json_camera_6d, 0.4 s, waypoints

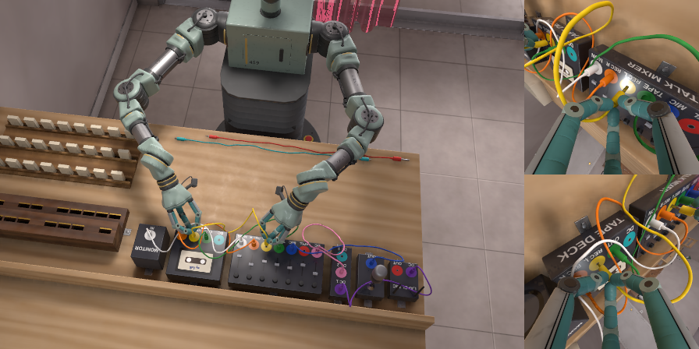R -215 167 1531, 38 88 28, 37 13 -92, 3, tips 0 -14 146, 7 2 143, -7 2 143. L 18 189 1510, -51 71 50, 57 -16 81, 8, tips 0 19 147, 8 -1 143, -8 -1 143. Base. Camera 1511, 1 -50 -87
{"right": {"position": [-0.215, 0.167, 1.531], "rotation": [0.846, -0.453, 0.281, 0.374, 0.129, -0.918], "gripper": 0.003, "thumb": [0.000, -0.014, 0.146], "index": [0.007, 0.002, 0.143], "middle": [-0.007, 0.002, 0.143]}, "left": {"position": [0.018, 0.189, 1.510], "rotation": [-0.648, -0.691, 0.321, 0.569, -0.159, 0.807], "gripper": 0.008, "thumb": [0.000, 0.019, 0.147], "index": [0.008, -0.001, 0.143], "middle": [-0.008, -0.001, 0.143]}, "base": [0.000, 0.000, 0.000]}

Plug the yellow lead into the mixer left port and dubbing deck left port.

{"right": {"position": [-0.214, 0.160, 1.521], "rotation": [0.846, -0.453, 0.280, 0.373, 0.128, -0.919], "gripper": 0.000, "thumb": [0.000, -0.013, 0.146], "index": [-0.003, 0.000, 0.137], "middle": [0.004, 0.000, 0.137]}, "left": {"position": [0.019, 0.189, 1.510], "rotation": [-0.648, -0.690, 0.321, 0.569, -0.159, 0.807], "gripper": 0.000, "thumb": [0.000, 0.020, 0.146], "index": [-0.002, 0.000, 0.138], "middle": [0.002, 0.000, 0.138]}, "base": [0.000, 0.000, 0.000]}
